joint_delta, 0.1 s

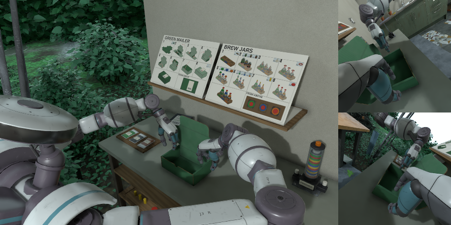R joints 118 48 -93 92 117 -53 -50, 774 -122 108, 4 8 -100, 13 99 8, 27, tips 21 27 153, 21 94 156, 9 55 93. L joints 99 38 -61 82 100 -78 -53, 802 133 102, 0 0 -100, 0 100 0, 24, tips 21 -27 153, 22 -89 155, 9 -54 93. Torso joints 381. Camera -80 -652 918, 67 58 -46, 63 -77 -7

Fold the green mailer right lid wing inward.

R456551537532538573445498t500500500i500496499m500500500 L494496484555436565648501t500500500i500500500m499499500 T501
